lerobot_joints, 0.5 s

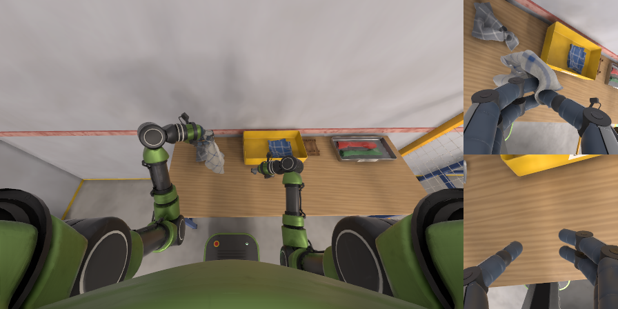R joints 5 -9 115 46 -91 93, 461 -160 202, 24 9 -97, -8 -99 -11, 43, tips 0 -31 146, 12 30 146, -12 30 147. L joints 4 7 136 59 -94 126, 505 105 452, 42 -34 -84, 16 -89 43, 0, tips 0 5 141, 12 -8 144, -12 -6 144. Torso joints 837. Base. Head 0 58. Camera 102 0 978, 53 0 -85, 0 -100 0
{"right_j1.pos": 5.0, "right_j2.pos": -8.6, "right_j3.pos": 114.7, "right_j4.pos": 46.1, "right_j5.pos": -90.9, "right_j6.pos": 92.8, "right_grip.pos": 34, "right_thumb_x.pos": 0.0, "right_thumb_y.pos": -30.8, "right_thumb_z.pos": 145.8, "right_index_x.pos": 11.5, "right_index_y.pos": 29.6, "right_index_z.pos": 146.5, "right_middle_x.pos": -11.5, "right_middle_y.pos": 29.6, "right_middle_z.pos": 146.8, "left_j1.pos": 4.1, "left_j2.pos": 6.7, "left_j3.pos": 136.0, "left_j4.pos": 59.3, "left_j5.pos": -94.2, "left_j6.pos": 125.9, "left_grip.pos": 0, "left_thumb_x.pos": 0.0, "left_thumb_y.pos": 5.3, "left_thumb_z.pos": 141.1, "left_index_x.pos": 11.5, "left_index_y.pos": -7.6, "left_index_z.pos": 143.8, "left_middle_x.pos": -11.5, "left_middle_y.pos": -6.1, "left_middle_z.pos": 144.2, "t1.pos": 836.7, "forward.pos": 0.0, "left.pos": 0.0, "turn_left.pos": 0.0, "pan.pos": 0.0, "tilt.pos": 58.1}

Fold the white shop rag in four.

{"right_j1.pos": 5.0, "right_j2.pos": -8.6, "right_j3.pos": 114.7, "right_j4.pos": 46.1, "right_j5.pos": -90.9, "right_j6.pos": 92.8, "right_grip.pos": 35, "right_thumb_x.pos": 0.0, "right_thumb_y.pos": -31.2, "right_thumb_z.pos": 145.7, "right_index_x.pos": 11.5, "right_index_y.pos": 29.7, "right_index_z.pos": 146.5, "right_middle_x.pos": -11.5, "right_middle_y.pos": 29.7, "right_middle_z.pos": 146.8, "left_j1.pos": 4.1, "left_j2.pos": 6.7, "left_j3.pos": 136.0, "left_j4.pos": 59.3, "left_j5.pos": -94.2, "left_j6.pos": 125.9, "left_grip.pos": 0, "left_thumb_x.pos": 0.0, "left_thumb_y.pos": -14.2, "left_thumb_z.pos": 129.3, "left_index_x.pos": 11.5, "left_index_y.pos": 10.3, "left_index_z.pos": 134.8, "left_middle_x.pos": -11.5, "left_middle_y.pos": 10.6, "left_middle_z.pos": 135.8, "t1.pos": 836.7, "forward.pos": -0.1, "left.pos": 0.1, "turn_left.pos": 0.0, "pan.pos": -0.1, "tilt.pos": 58.1}
